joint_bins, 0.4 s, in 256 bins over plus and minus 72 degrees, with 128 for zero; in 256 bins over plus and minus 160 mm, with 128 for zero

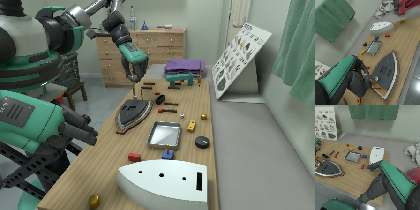R joints 144 105 -120 125 -76 67 -144, 419 -287 154, -17 57 -80, 98 2 -20, 96, tips 15 -9 124, 23 102 126, 7 103 125, -10 40 66, -21 39 60. L joints 144 44 -125 130 78 -46 60, 447 47 124, -1 0 -100, -85 53 1, 0, tips 18 -38 106, 19 -53 108, 7 -44 65, -10 -41 57, -22 -40 52. Torso joints 174. Base. Camera 669 -533 364, -21 85 -48, 98 21 -4

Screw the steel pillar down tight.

128 128 128 128 128 128 128 255 128 128 128 128 128 128 128 128 128 128 128 128 128 128 128 97 139 155 110 176 125 19 0 128 128 128 128 128 128 128 128 127 128 127 127 128 128 127 128 128 128 128
